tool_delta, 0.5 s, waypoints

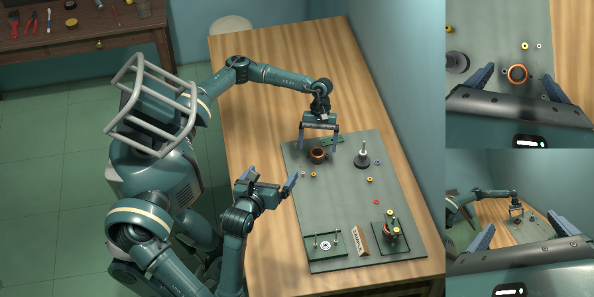R 11 1203 965, 43 25 87, 90 -21 -39, 110. L 174 1553 1351, -10 89 -45, -98 0 20, 102. Base. Camera 1635, -7 75 66, 100 10 0

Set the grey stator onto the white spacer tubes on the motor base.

L488499522500501501490 B500500500
